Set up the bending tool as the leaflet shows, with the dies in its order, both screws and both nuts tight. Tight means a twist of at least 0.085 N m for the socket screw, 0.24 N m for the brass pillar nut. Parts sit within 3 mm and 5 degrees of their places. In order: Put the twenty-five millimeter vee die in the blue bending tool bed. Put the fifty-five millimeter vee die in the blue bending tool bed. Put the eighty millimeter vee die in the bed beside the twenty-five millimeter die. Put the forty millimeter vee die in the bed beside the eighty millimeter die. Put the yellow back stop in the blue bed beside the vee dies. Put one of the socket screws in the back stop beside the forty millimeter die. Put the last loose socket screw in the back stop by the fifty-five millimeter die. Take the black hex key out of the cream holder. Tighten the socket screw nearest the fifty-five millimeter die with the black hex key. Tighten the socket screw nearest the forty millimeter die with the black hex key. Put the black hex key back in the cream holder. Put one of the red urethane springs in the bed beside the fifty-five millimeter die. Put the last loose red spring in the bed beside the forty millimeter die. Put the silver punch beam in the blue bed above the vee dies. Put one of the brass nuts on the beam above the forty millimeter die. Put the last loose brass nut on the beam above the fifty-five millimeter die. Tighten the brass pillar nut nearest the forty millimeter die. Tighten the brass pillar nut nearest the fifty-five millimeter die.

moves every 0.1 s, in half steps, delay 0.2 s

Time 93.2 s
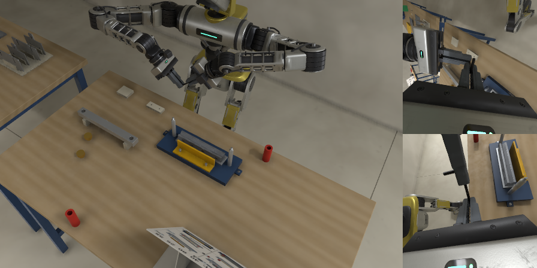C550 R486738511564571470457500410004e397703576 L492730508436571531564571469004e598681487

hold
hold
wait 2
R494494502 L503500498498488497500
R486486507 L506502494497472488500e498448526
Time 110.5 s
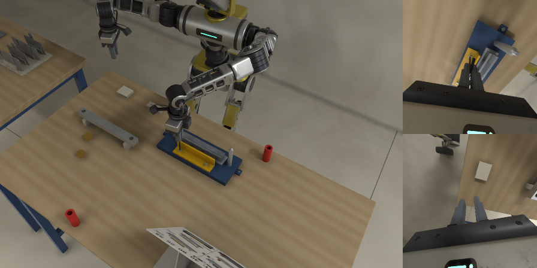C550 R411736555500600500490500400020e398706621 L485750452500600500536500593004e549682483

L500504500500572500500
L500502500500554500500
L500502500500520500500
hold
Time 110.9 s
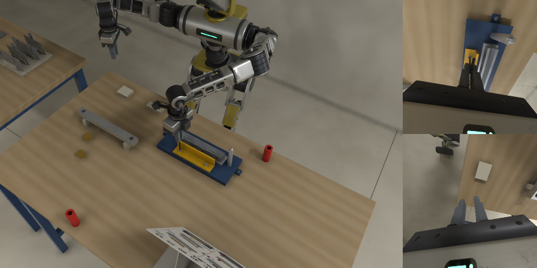C550 R411736555500600500490500400020e398706621 L485750452500600500566500575004e549683482

hold
L500502500500550500500e502502499
L500502500500600500500
L500502500500614500500e506514494
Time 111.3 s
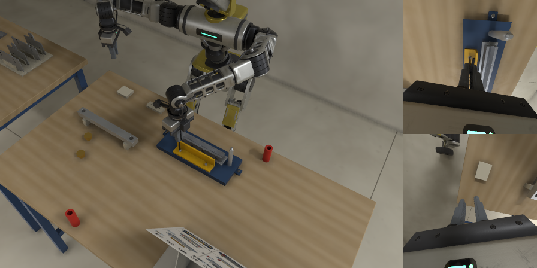C550 R411736555500600500490500400020e398706621 L485750452500600500572500569004e550684482

L500502500500616500500
L500502500500616500500e504510495
L500502500500616500500
L499502498500616500500
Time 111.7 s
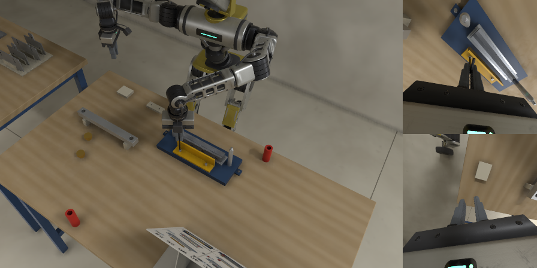C550 R411736555500600500490500400020e398707621 L485750452500600499599500489004e551687480

L499502498502618499500e502514496
L499502498500618500500
L500502500500616500500
L500502500501616502500e502510496
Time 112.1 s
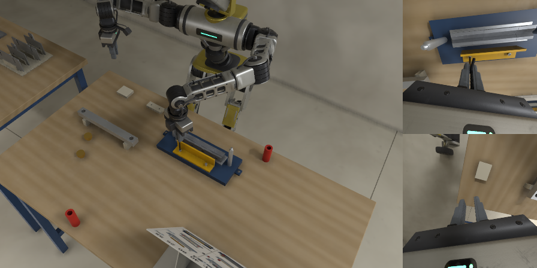C550 R411736555500600500490500400020e398706621 L485750452500600500553500415004e551689479

L499502498501616502500
L500502500500616500500
L500502500500616500500e503510498
L500502500500618500500
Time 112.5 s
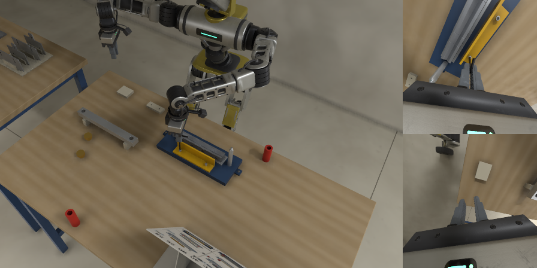C550 R411736555500600500490500400020e398706621 L485750452500600500468500405004e552692479

L498502501500618500500e502506499
L497502499501616502500
L498502501501616502500
L500502500500616500500e501508497
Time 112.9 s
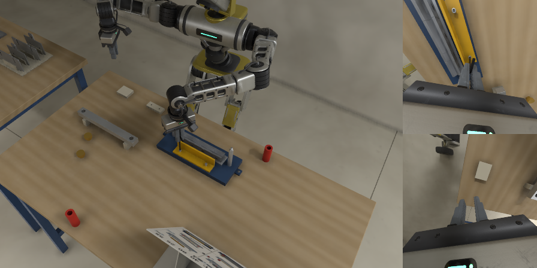C550 R411736555500600500490500400020e398706621 L485750452500600500406500466004e552694478

L498502501500616500500
L500502500502616499500e500506500
L500500500502608499500
L500492500500562500500
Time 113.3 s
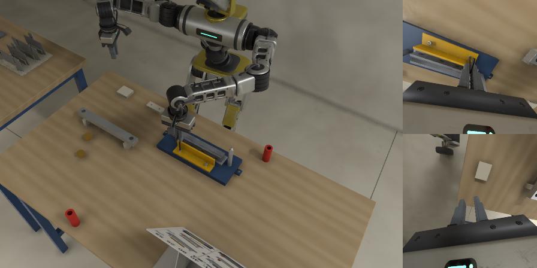C550 R411736555500600500490500400020e398706621 L485751452500600500414500552004e552696478

L500486500500504500500
L500486500500452500500e499488503
L500496500500416500500e499488503
L500500500500396500500
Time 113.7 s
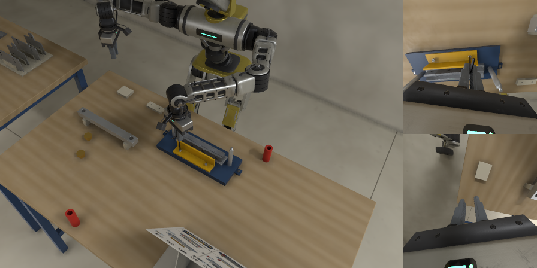C550 R411736555500600500490500400020e398706621 L485749452500600500433500574004e552696478

L500500500500388500500
L500498500500384500500e499488503
L500500500500384500500
L500500500500384500500
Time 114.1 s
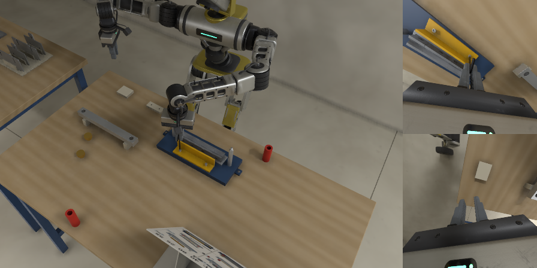C550 R411736555500600500490500400020e398706621 L485749452500600500400500503004e552695478

L500502500500382500500e499490503
L501500502500382500500
L501498502500384500500
L500500500500384500500e501488504
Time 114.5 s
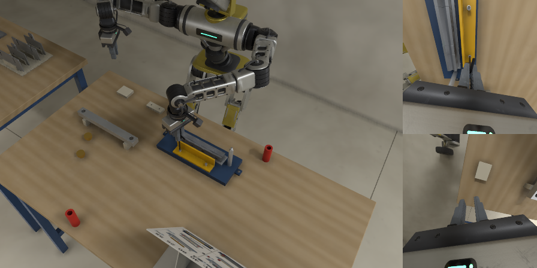C550 R411736555500600500490500400020e398706621 L485749452500600500435500424004e552692478

L500502500500384500500
L498500501500384500500
L500500500500382500500e496486505
L500500500500382500500
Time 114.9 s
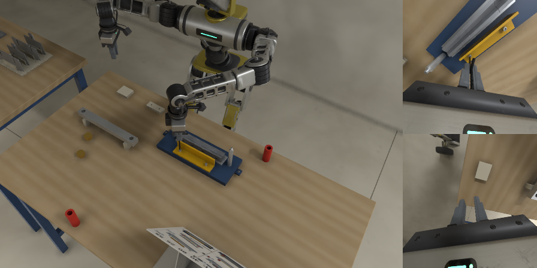C550 R410736555500600500490500400020e398706621 L485749452500600500518500402004e552690479

L498500501500384500500
L500500500500384500500e496486505
L500500500500384500500
L500500500500384500500e497486507
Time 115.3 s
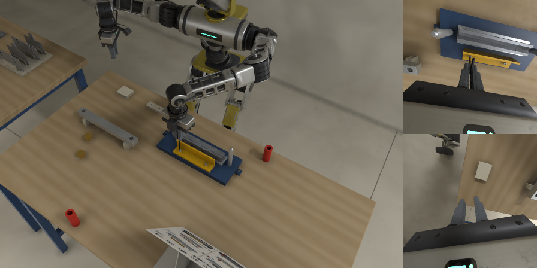C550 R411736555500600500490500400020e398706621 L485749452500600500582500443004e551688480

L499500498500382500500
L499500498498382501500e496484508
L500500500498384501500
L501500502500392500500
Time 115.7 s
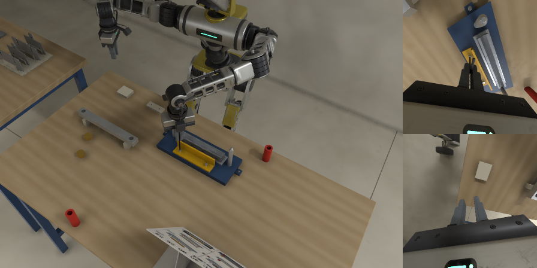C550 R411736555500600500490500400020e398706621 L485749452500600500592500540004e550685481

L500500500500406500500e493486507
L499500498500442500500
hold
hold
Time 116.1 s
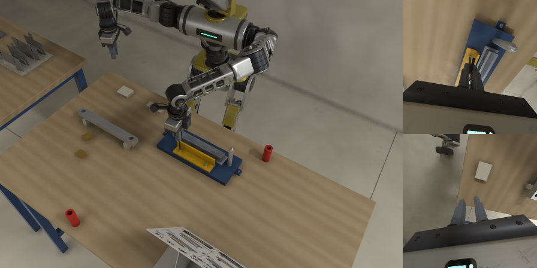C550 R411736555500600500490500400020e398706621 L485749452500600500544500590004e549682483

L500500500500500500500
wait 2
L501502502
L501506502
L500508500
L500508500
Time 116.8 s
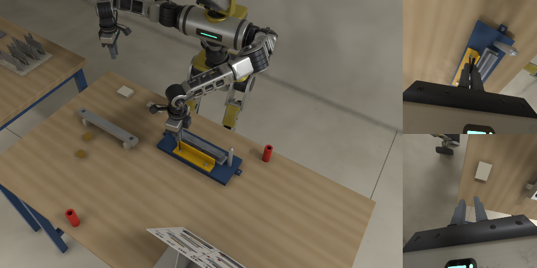C550 R411736555500600500490500400020e398706621 L485749452500600500536500593004e549681483

L500506500
hold
hold
L500502500500550500500
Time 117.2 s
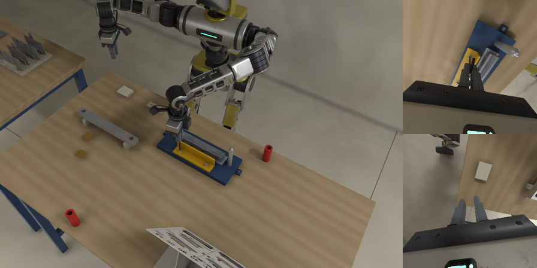C550 R411736555500600500490500400020e398706621 L485751452500600500536500593004e549682483

L500502500500598500500e507514493
L500502500501614502500
L500502500501614502500e507512493
L500502500500614500500
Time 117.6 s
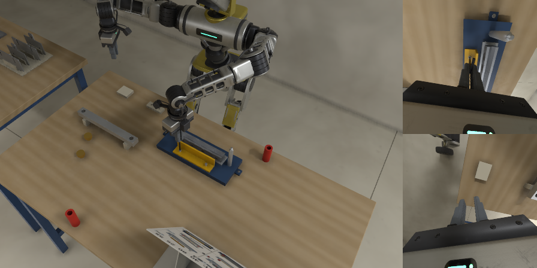C550 R411736555500600500490500400020e398706621 L485751452500600500575500566004e549683482

L500502500500616500500
L500502500500616500500e504512495
L500502500500614500500
L500502500500614500500
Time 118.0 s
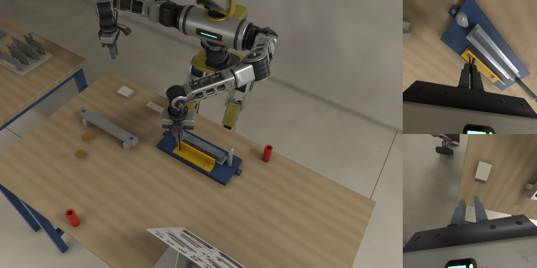C550 R411736555500600500490500400020e398706621 L485751452500600500599500484004e551687480

L500502500500616500500e504512495
L500502500500616500500
L500502500500616500500
L500502500500616500500e499510496
